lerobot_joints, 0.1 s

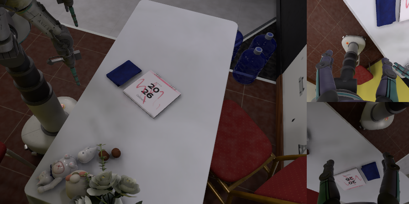R joints 170 14 -19 144 -24 -24 -89, 197 -259 187, 0 0 -100, 0 100 0, 83, tips 0 -50 96, 8 49 97, -8 49 97. L joints 122 1 81 90 122 83 -6, 271 -54 271, 0 0 -100, 0 -100 0, 83, tips 0 50 96, 8 -49 97, -8 -49 97. Torso joints 298. Camera 176 -871 868, 28 47 -84, 89 -45 5
{"right_j1.pos": 169.6, "right_j2.pos": 13.9, "right_j3.pos": -19.0, "right_j4.pos": 143.6, "right_j5.pos": -24.2, "right_j6.pos": -23.7, "right_j7.pos": -89.1, "right_grip.pos": 100, "right_thumb_x.pos": 0.0, "right_thumb_y.pos": -49.8, "right_thumb_z.pos": 96.1, "right_index_x.pos": 7.6, "right_index_y.pos": 49.0, "right_index_z.pos": 96.9, "right_middle_x.pos": -7.6, "right_middle_y.pos": 49.0, "right_middle_z.pos": 96.9, "left_j1.pos": 122.1, "left_j2.pos": 1.2, "left_j3.pos": 81.2, "left_j4.pos": 89.6, "left_j5.pos": 122.3, "left_j6.pos": 83.4, "left_j7.pos": -5.9, "left_grip.pos": 100, "left_thumb_x.pos": 0.0, "left_thumb_y.pos": 50.0, "left_thumb_z.pos": 96.0, "left_index_x.pos": 7.6, "left_index_y.pos": -49.3, "left_index_z.pos": 96.7, "left_middle_x.pos": -7.6, "left_middle_y.pos": -49.3, "left_middle_z.pos": 96.7, "t1.pos": 298.0}

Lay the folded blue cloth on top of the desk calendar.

{"right_j1.pos": 169.4, "right_j2.pos": 13.9, "right_j3.pos": -19.0, "right_j4.pos": 143.6, "right_j5.pos": -24.2, "right_j6.pos": -23.6, "right_j7.pos": -89.1, "right_grip.pos": 100, "right_thumb_x.pos": 0.0, "right_thumb_y.pos": -49.8, "right_thumb_z.pos": 96.1, "right_index_x.pos": 7.6, "right_index_y.pos": 49.0, "right_index_z.pos": 96.9, "right_middle_x.pos": -7.6, "right_middle_y.pos": 49.0, "right_middle_z.pos": 96.9, "left_j1.pos": 122.1, "left_j2.pos": 1.2, "left_j3.pos": 81.2, "left_j4.pos": 89.6, "left_j5.pos": 122.3, "left_j6.pos": 83.4, "left_j7.pos": -6.0, "left_grip.pos": 100, "left_thumb_x.pos": 0.0, "left_thumb_y.pos": 50.0, "left_thumb_z.pos": 96.0, "left_index_x.pos": 7.6, "left_index_y.pos": -49.3, "left_index_z.pos": 96.7, "left_middle_x.pos": -7.6, "left_middle_y.pos": -49.3, "left_middle_z.pos": 96.7, "t1.pos": 298.0}
